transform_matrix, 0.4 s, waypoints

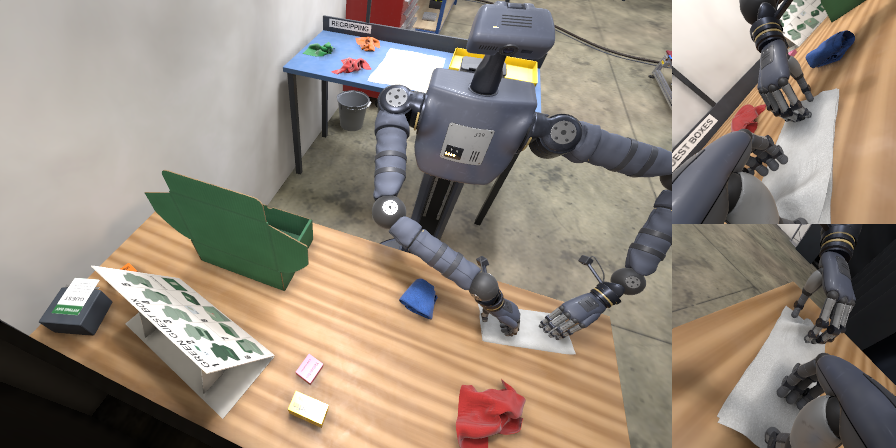R 445 217 15, 0 0 -100, -13 99 0, 35, tips 15 22 123, 21 72 125, 4 72 125, -12 71 122, -28 73 109. L 404 381 26, 16 -18 -97, -64 73 -24, 64, tips 15 -8 124, 21 -86 125, 4 -86 125, -13 -86 122, -27 -89 109. Base. Camera 1003 -134 962, -62 -18 -76, -30 95 2
right matrix: -0.991 -0.131 0.002 0.445 -0.131 0.991 -0.003 0.217 -0.001 -0.004 -1.000 0.015; gripper: 0.035; thumb: 0.015 0.022 0.123; index: 0.021 0.072 0.125; middle: 0.004 0.072 0.125; ring: -0.012 0.071 0.122; little: -0.028 0.073 0.109
left matrix: -0.749 -0.642 0.162 0.404 -0.663 0.727 -0.179 0.381 -0.003 -0.242 -0.970 0.026; gripper: 0.064; thumb: 0.015 -0.008 0.124; index: 0.021 -0.086 0.125; middle: 0.004 -0.086 0.125; ring: -0.013 -0.086 0.122; little: -0.027 -0.089 0.109
base: 0.000 0.000 0.000

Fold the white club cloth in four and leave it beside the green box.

right matrix: -0.991 -0.131 0.001 0.445 -0.131 0.991 -0.002 0.216 -0.001 -0.002 -1.000 0.010; gripper: 0.014; thumb: 0.016 0.037 0.121; index: 0.021 0.064 0.124; middle: 0.004 0.068 0.124; ring: -0.012 0.067 0.122; little: -0.028 0.069 0.109
left matrix: -0.749 -0.642 0.162 0.397 -0.663 0.727 -0.180 0.387 -0.002 -0.242 -0.970 0.025; thumb: 0.015 -0.007 0.124; middle: 0.004 -0.086 0.126; little: -0.027 -0.089 0.110
